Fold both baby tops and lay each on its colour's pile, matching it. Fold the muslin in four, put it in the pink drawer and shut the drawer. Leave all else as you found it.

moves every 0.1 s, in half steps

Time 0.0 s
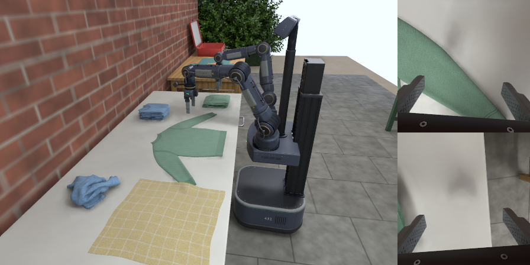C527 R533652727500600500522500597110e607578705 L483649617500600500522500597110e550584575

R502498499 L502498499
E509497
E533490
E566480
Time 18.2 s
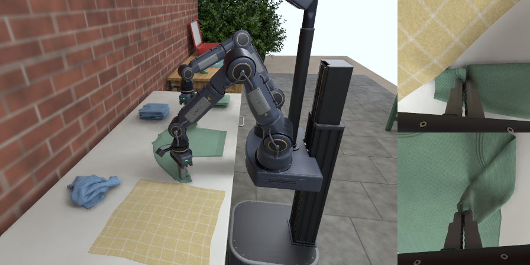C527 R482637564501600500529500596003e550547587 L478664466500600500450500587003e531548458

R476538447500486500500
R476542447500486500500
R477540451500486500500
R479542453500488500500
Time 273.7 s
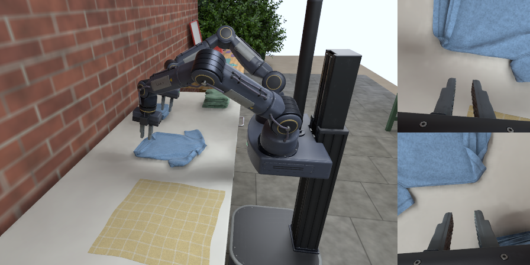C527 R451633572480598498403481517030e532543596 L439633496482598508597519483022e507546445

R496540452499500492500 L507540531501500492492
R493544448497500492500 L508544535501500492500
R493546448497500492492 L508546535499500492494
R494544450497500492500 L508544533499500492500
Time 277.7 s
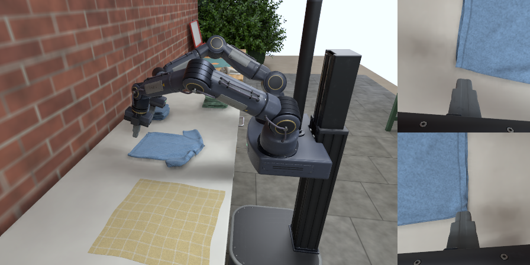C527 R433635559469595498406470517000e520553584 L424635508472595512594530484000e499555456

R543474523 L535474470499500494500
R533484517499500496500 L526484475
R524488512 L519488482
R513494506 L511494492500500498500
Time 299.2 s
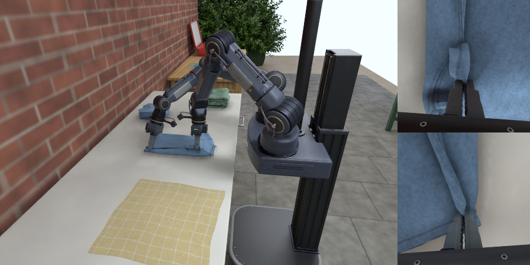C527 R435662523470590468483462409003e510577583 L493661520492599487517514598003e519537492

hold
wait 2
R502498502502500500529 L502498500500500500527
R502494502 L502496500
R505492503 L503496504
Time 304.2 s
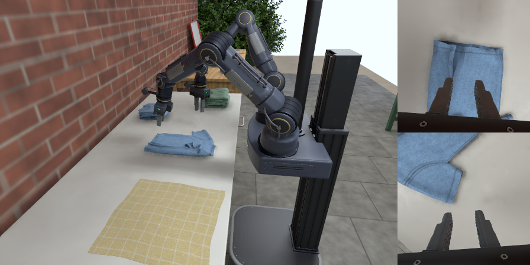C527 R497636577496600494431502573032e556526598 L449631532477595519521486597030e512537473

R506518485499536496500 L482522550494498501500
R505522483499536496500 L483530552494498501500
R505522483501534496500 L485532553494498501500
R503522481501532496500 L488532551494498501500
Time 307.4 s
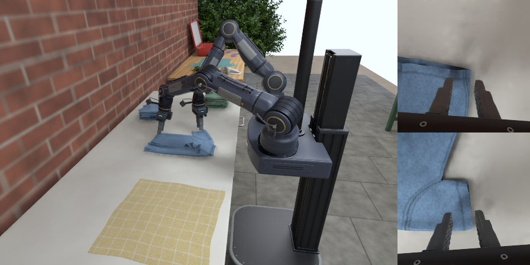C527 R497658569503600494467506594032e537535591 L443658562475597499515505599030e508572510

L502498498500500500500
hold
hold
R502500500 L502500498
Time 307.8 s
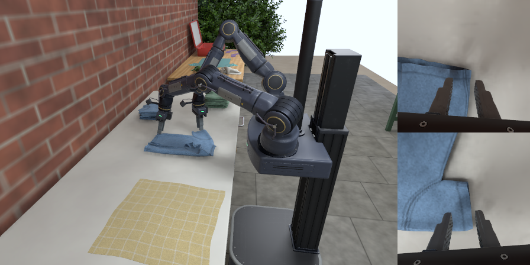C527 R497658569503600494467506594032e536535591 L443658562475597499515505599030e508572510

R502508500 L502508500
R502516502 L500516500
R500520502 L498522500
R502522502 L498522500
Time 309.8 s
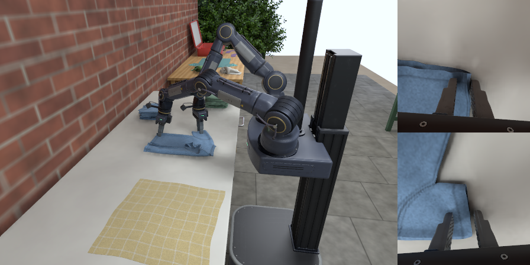C527 R497664569502600495467506594024e533538590 L442663562475597499515505599019e507576511

R505502491500498500492 L502506489500502500492
R504502489 L501506492500500498494
R505502493500500500493 L501506492500500498496
R505502493 L503506493500500500497
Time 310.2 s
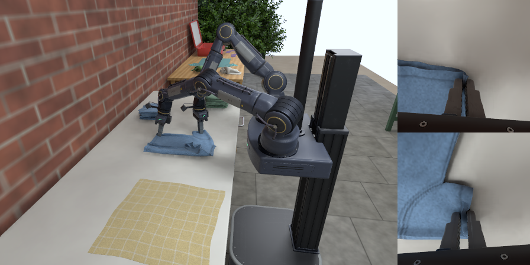C527 R498664567503600494467506594008e533538589 L441663561475597499516505599005e507576510

R504504497500500500497
L503506495500500500497
R502504498
R502502498500500500497
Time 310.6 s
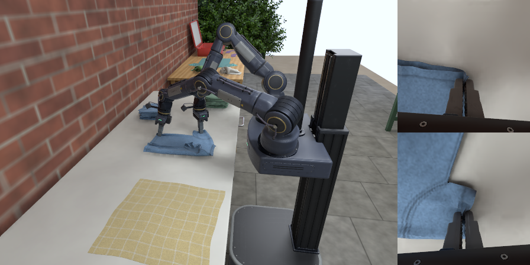C527 R498664567502600494467506594004e533538589 L441663561475597499516505599003e507575510

hold
hold
hold
R501494494502504500500 L503502493502500498500
R500486488502506500500 L503498493
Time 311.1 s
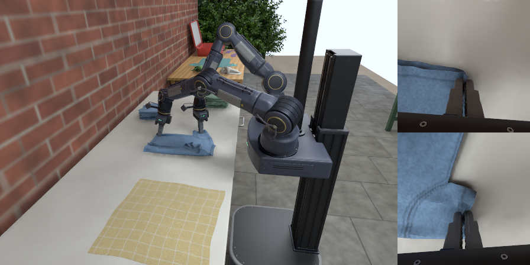C527 R498664567502600494467506594003e533538589 L441663561475597499516505599003e507575510

R499474480502508500500 L503492491504500499500
R500466474502512502500 L503488491506500499500
R499462468502514502500 L500484490508500499500
R496466466502514500500 L500486490508500499500
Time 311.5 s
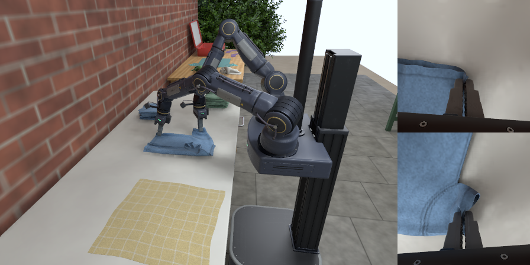C527 R497657562502600496475505597003e536534584 L441661559476597503516501599003e506571507

R496468466502516500500 L500488490510500498500
R496470466502516500500 L500488490510500498500
R496474464502518500500 L500488490510502498500
R496476462502518502500 L500488490510502498500
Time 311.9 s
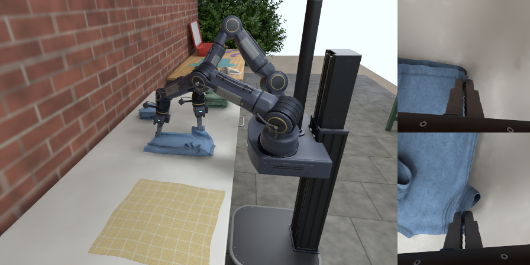C527 R496651554502600497487503599003e537530579 L441659557477597509516494599003e504567502

R495478460504518501500 L498490488510500498500
R495480460504520499500 L500492490510500498500
R495482458502520500500 L500494488510500498500
R497488458502520502500 L500494488512500498500
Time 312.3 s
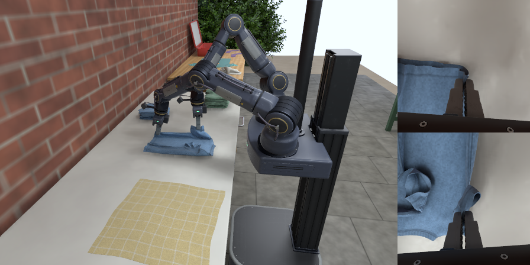C527 R495647546501600499501501600003e538528572 L441658555479596516516487598003e503564497

R495492456502522502500 L500496488512500498500
R494496454504522501500 L500496486512500498500
R495502456504520499500 L500498488510500498500
R496506456502520500500 L500500488512500498500
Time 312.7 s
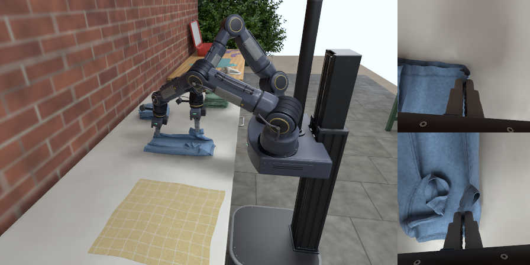C527 R494646537501600502517498599003e537528563 L440657552480595524516479596003e501562490

R497510458502520502500 L500502490512500498500
R495512458502520502500 L500504488510500498500
R495518460502520502500 L500504490510500498500
R496520464502518502500 L498504490510502498500
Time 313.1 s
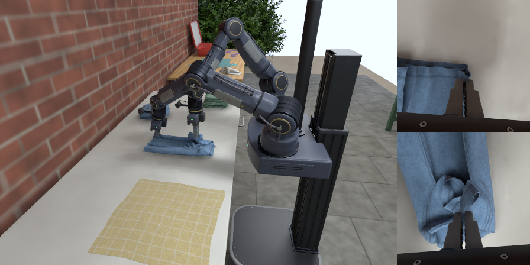C527 R492649528500600503531497595003e535531554 L440658550481593531516471595002e499563485

R498524464502518500500 L498506490510500498500
R496524466502516500500 L501508492510500498500
R497526472502514502500 L501510492508500499500
R498524478502512502500 L501510494506500499500
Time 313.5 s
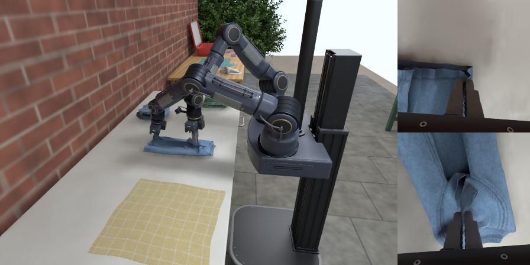C527 R491655521501600505542495590003e532535546 L439660548483591537515465592002e496564479

R499520484500508500500 L501506496504500499500
R500512490500506500500 L502504498
R501506496 L504502499502500500500
L504500499
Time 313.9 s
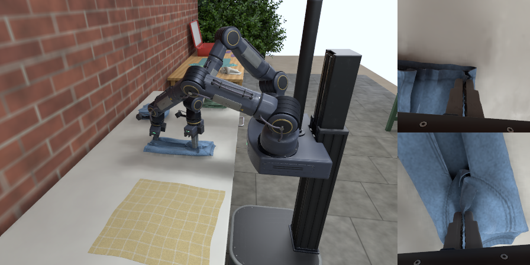C527 R491658518501600506547494588003e530537542 L439661548483590539515463592002e496566478

hold
hold
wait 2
L502500502
L503500504
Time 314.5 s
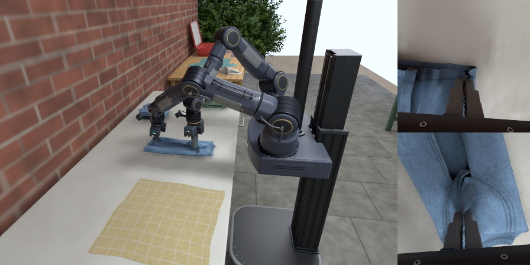C527 R491658519501600506547494588003e530537542 L439662548483590540515463591002e496566478

hold
hold
R502500502
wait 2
R502498500 Le494512489
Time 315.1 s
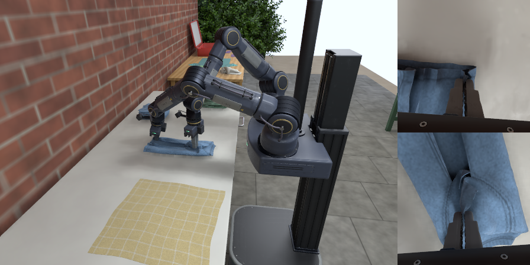C527 R491658519501600506547495588003e530537542 L439662548483590540515463592002e496566478

Le490518479
R502498500500500500527 L500498498498500500527
L500494500496500503500
R502496500 L502492500490500504500
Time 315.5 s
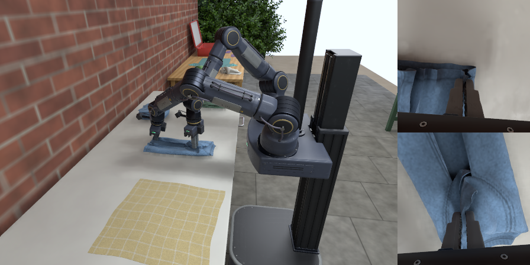C527 R491658519501600506547494588007e530537542 L439661548482591538516464592002e495567476

R502496498 L501490496485500505500
R499496492 L501490492479502506500
R498498486 L500492486477506506500
R495498481 L499496480477508506500
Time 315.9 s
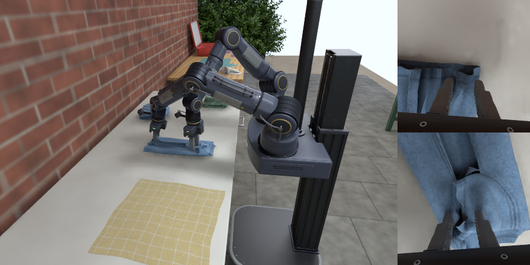C527 R490658517501600506547495588030e530538542 L439660546479595524520480596029e498564483

R492498477 L495498472478502504500
R492498475 L497498472482498503500
R491498473 L497494470486496502500
R492490477 L497486468490498502500
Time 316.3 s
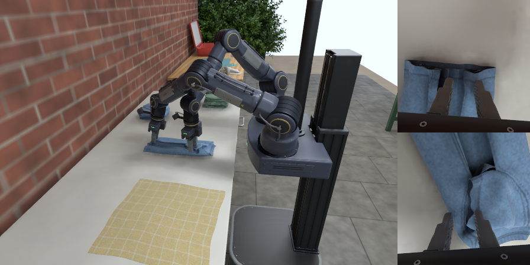C527 R488657512501600506547494588030e530539539 L438659540478597513519491598029e499562486

R495474483 L497474470e500486476
R499464492500496500500 L499466472498502500500e498484464
R505468507498490500500 L499468472500506502500
R512474522494482501500 L501470469500512502500
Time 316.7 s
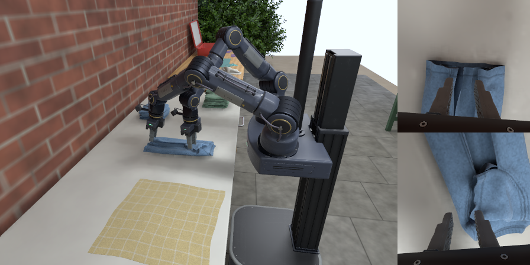C527 R488651511501600505542495590030e532537540 L437653533477597512522493597029e500557480

R516470536492474501500 L503464461500518502500
R519466539492468503500 L506460454500522502500
R521468539490466504500 L510462454500522502500
R523472539492466501500 L512466453500522502500
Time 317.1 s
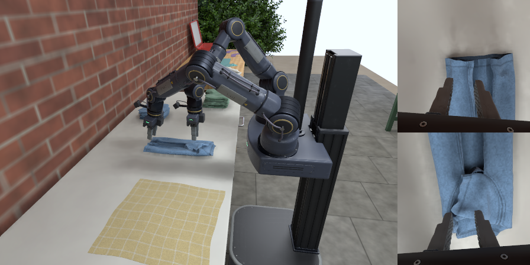C527 R491645518499600499523501597030e536530552 L438646525477596515535494593029e502551469

R521476539494466501500 L513470455500524500500
R521480537494464501500 L517474455498526500500
R521486539496466503500 L520478454496528501500
R524486543499466504500 L526480451494530501500
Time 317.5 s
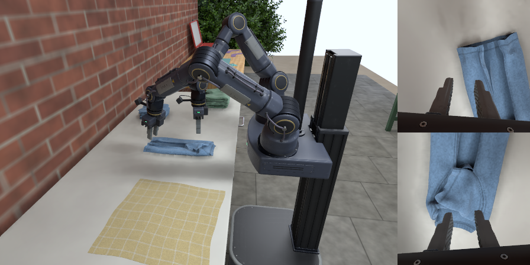C527 R496641527498600494494506600030e540526564 L442640514480596518555496584029e504546458

R523486541501466504500 L530480448494530499500
R523488541501466504500 L534482450494528499500
R523490539501466504500 L538484449494528499500
R520490535501466504500 L543486454494530499500
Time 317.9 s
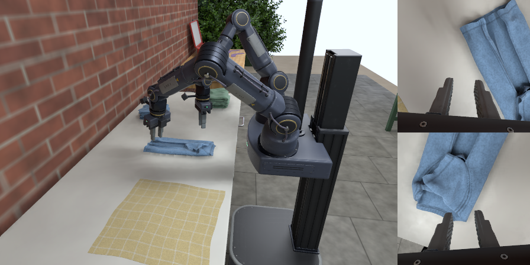C527 R500638536496600494469505595030e545524572 L449637503484597518572499570029e509542448

R520492533501464504500 L545488456494530501500
R521494527499464504500 L548490463494530501500
R519496519499466504500 L550492471494530499500
R518496511501466504500 L553496481494530499500
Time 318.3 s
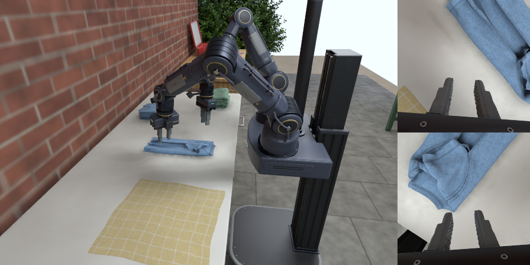C527 R504637541495600492445504583030e549522579 L459635496488598517585502552029e515537440

R517498505503466504500 L556498486494530499500
R517500503503466504500 L559500492494530501500
R516502501503466506500 L564502495494530501500
R516504501503466506500 L566504497494530501500e518490487
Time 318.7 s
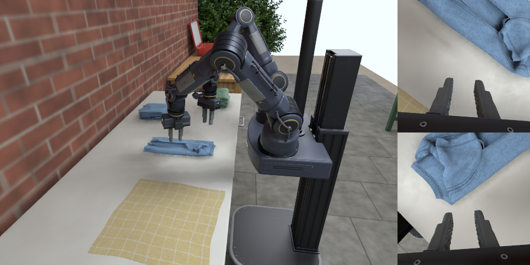C527 R507638541493599492425500566030e551522581 L472635494491599515595504531029e520533437

R518504501503466504500 L569504498494530499500
R516506499503466504500 L569506500494530499500
R514506500503466506500 L570506504496530501500
R512508498503466506500 L568508507496530501500
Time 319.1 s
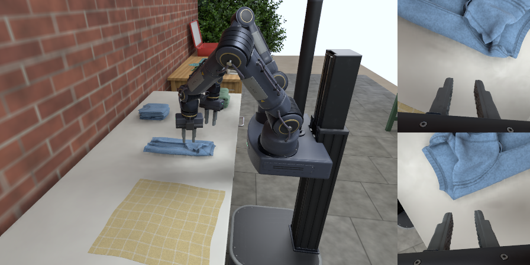C527 R510639541492599493411496546030e551522583 L487637494493599513599505509029e525531436

R510508498503468504500 L567510511496528501500
R507510495502472502500 L564514517496524501500
R506514487502478502500 L561520526496520501500
R503516483500480502500 L554522531496516503500
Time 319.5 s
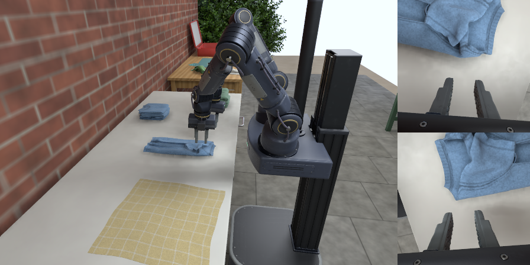C527 R511642539492599493404494527030e549523582 L500641499494599511599506492029e525529439

R503514483500484502500 L546522531498514502500
R502512486500486502500 L537520528498512500500
R502508487502490502500e483510495 L528516522498508500500
R501506492502494502500e487508498 L519510515500506500500
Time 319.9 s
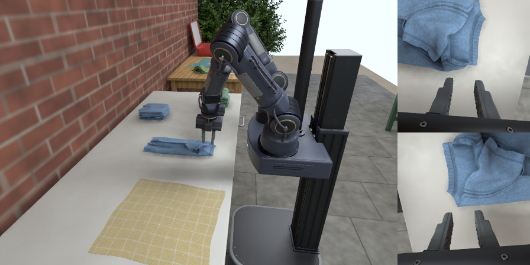C527 R511644536492599493402493518030e545525581 L506645504494599510598507484029e522529446

R501502496500498500500e494504499
hold
hold
hold
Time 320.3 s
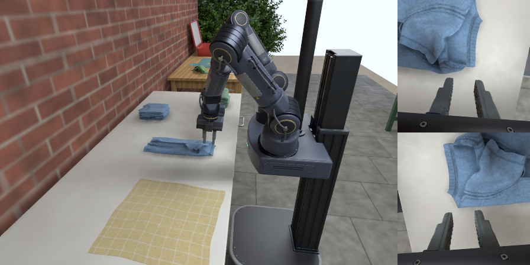C527 R511645536492599493402493518030e545525580 L507645505495599510598507483029e521530446

R500508500500500502512 L503508504498500502515
R500518498 L503518506499500504500
R501528496503500504500 L506526509499500504500
R499534494503498506500 L506532509499500504500
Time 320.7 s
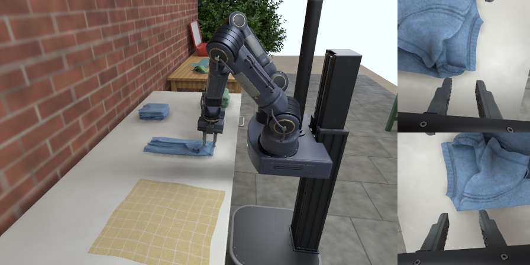C527 R511648536490599493402491517042e542526577 L507649506493599509598509483033e519531450

R499532494503498506500 L506532509499500506500
R501528496 L505528507
R501520496501500504500 L505520505501500504500
R502514498 L503514506
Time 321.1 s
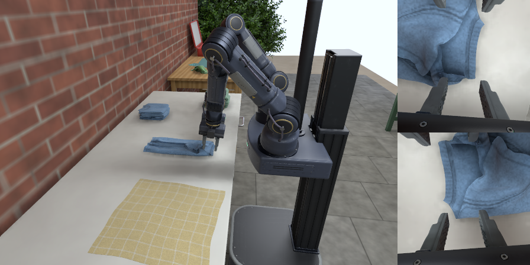C527 R510655535487599495402488517042e538528570 L508655508490599509598512483044e516533457

R502506498
hold
hold
hold
R502504502 L502504500
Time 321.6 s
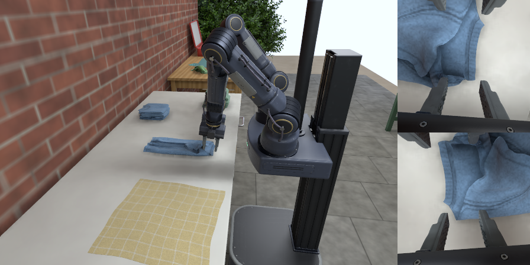C527 R510656534487599495402488517042e537528569 L508656508489599509598512483044e516533458

R504514501 L502514502
R504522501 L502522502
R504522499 L502522502
R506520501502502500500 L502522502
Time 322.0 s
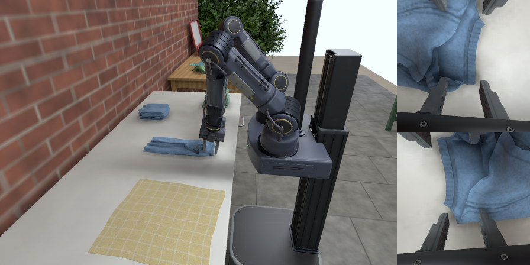C527 R511660534487599495402488517042e535530565 L508660508489599509598512483044e513535462

R506520501 L502522502
R504518499 L502518500
R502510500 L500512500
R502504500 L500506502
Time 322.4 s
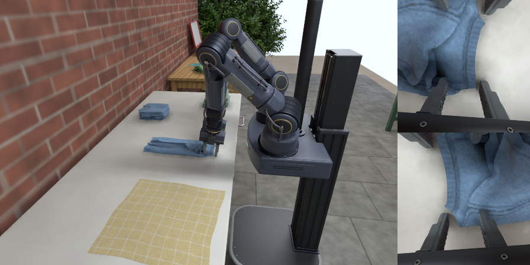C527 R511663534487599496402488517042e533531560 L508663508489599509598512483044e511537464

R502504500
hold
L500504500500500502500
L500502500
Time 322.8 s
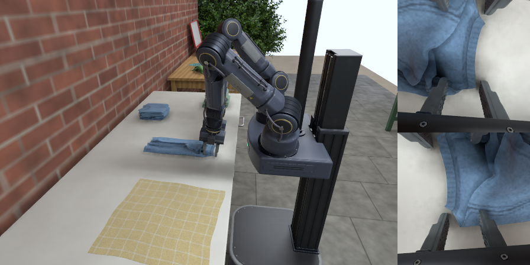C527 R512663534487599496402488517042e533532560 L508663508489599508598512483044e511537464

hold
R502502500
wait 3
R500502500500500500492 L500502500500498502492
R498502500 L498502500
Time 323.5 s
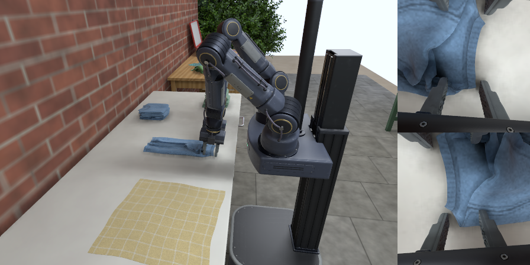C527 R511663534487599496402488517042e533532561 L508663508489599508598512483044e511537465

R496502501 L494502503
R490502504498500502492 L490502504
R490500504 L488502502500500500492
R490500502500500502492 L486500502
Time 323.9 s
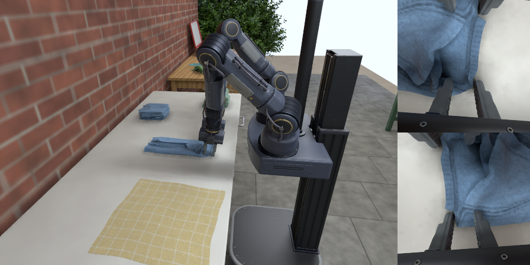C527 R510663535487599495402488517028e532532562 L507663509489599508598512484028e511538464

R490500502 L490500502500500502492
R494500501500500500492 L492502501
R496502501500500500500 L496502501500500500492
R498502500500500500495
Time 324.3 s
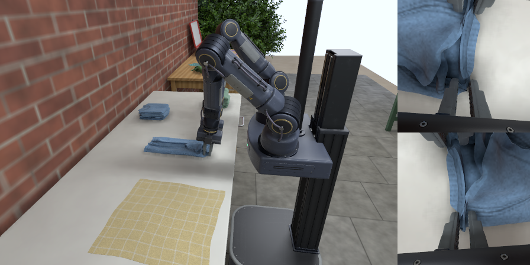C527 R508663535487599495402488517012e532533563 L505663509488599508598513484013e511538464

R498502500 L500502500500500500494
R502504500500500500497
L502504500500500500497
hold
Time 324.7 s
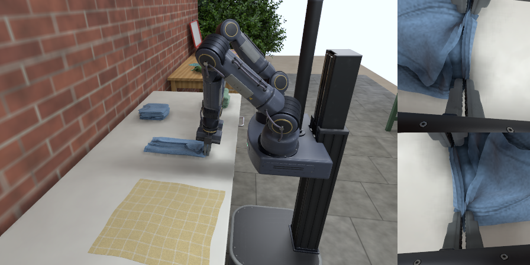C527 R508663535486599496402487517005e532533563 L504663509488599509598513484003e511538464

hold
R504504499500500498497
L504506499500500498497
hold
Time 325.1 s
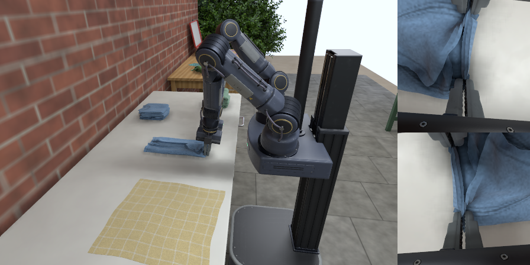C527 R508663535487599496402488517004e532533563 L504663509488599509598513484003e510538464

hold
R498494502 L498494500
R492482503 L492484501
R484468503500500498500 L484470503500502498500
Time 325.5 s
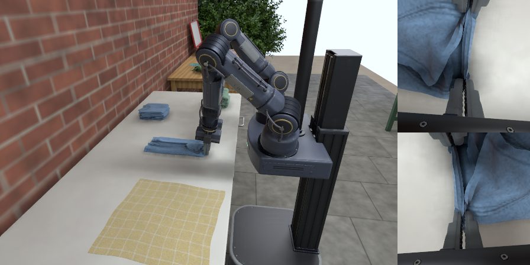C527 R507662535487599496402488517004e532533566 L504662509489599509598513484003e511538462

R478458504 L479460506
R477458506500500498500 L475458506500500498500
R475458506500500498500 L473458507499500496500
R473460507499500496500 L472460505
